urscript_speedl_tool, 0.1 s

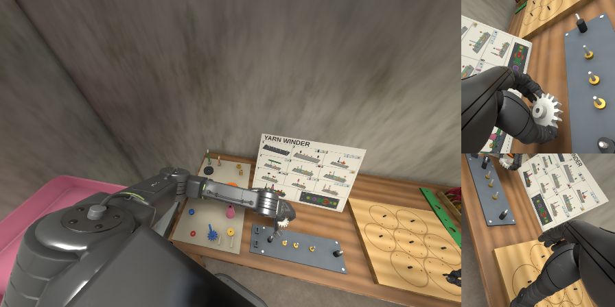R 571 492 -3, 0 100 0, -43 0 90, 81, tips 13 -10 103, 18 89 104, 3 90 105, -11 90 102, -24 88 86. L 200 612 232, 0 100 0, -95 0 -32, 43, tips 13 -11 105, 21 -65 105, 5 -69 106, -8 -35 48, -18 -35 43. Base. Camera 701, 0 72 70, 100 0 0

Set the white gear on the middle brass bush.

speedl(in_tool([0.000, 0.000, 0.000, 0.00, 0.00, 0.00]), a=5) # right
rq_move(0) # right
set_thumb([0.000, 0.000, 0.000]) # right
set_index([0.000, 0.000, 0.000]) # right
set_middle([0.000, 0.000, 0.000]) # right
set_ring([0.000, 0.000, 0.000]) # right
set_little([0.000, 0.000, 0.000]) # right
speedl(in_tool([0.182, -0.061, 0.037, 0.02, 0.01, -0.05]), a=5) # left
rq_move(166) # left
set_thumb([0.000, 0.000, 0.000]) # left
set_index([0.000, 0.000, 0.000]) # left
set_middle([0.000, 0.000, 0.000]) # left
set_ring([0.000, 0.000, 0.000]) # left
set_little([0.000, 0.000, 0.000]) # left
set_base([0.000, 0.000, 0.00])
